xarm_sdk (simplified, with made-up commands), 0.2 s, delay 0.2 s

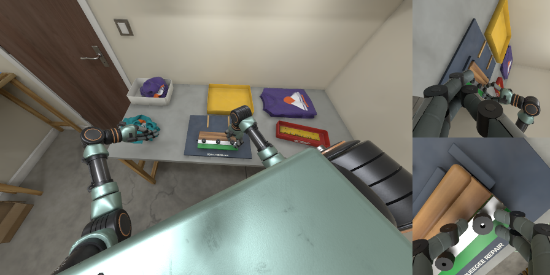R 423 -342 857, 0 0 -100, -96 -27 0, 34, tips 0 -26 145, 12 24 146, -12 25 146. L 572 36 1008, 18 -85 -50, 10 -49 87, 0, tips 0 -27 140, 12 -18 154, -12 -17 154. Base. Camera 116 -30 1554, 48 -23 -85, -42 -91 0
right.set_servo_cartesian([422.8, -342.2, 856.9, 179.8, 0.0, -74.5])
right.set_gripper_position(226)
right.move_thumb(0.0, -25.8, 144.7)
right.move_index(11.5, 24.2, 145.7)
right.move_middle(-11.5, 25.3, 146.3)
left.set_servo_cartesian([572.5, 36.1, 1007.8, 119.9, 0.0, 12.0])
left.set_gripper_position(0)
left.move_thumb(0.0, -26.6, 139.8)
left.move_index(11.5, -18.2, 153.9)
left.move_middle(-11.5, -17.3, 153.7)
base.move(0.0, 0.0, 0.0)

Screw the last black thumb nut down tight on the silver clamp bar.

right.set_servo_cartesian([422.9, -342.3, 865.6, 179.8, 0.0, -74.4])
right.set_gripper_position(367)
right.move_thumb(0.0, -37.6, 145.4)
right.move_index(11.5, 36.6, 146.5)
right.move_middle(-11.5, 36.7, 146.7)
left.set_servo_cartesian([572.6, 36.0, 1007.8, 119.8, 0.0, 12.0])
left.move_thumb(0.0, -32.7, 135.0)
left.move_index(11.5, -14.1, 153.6)
left.move_middle(-11.5, -14.0, 152.9)
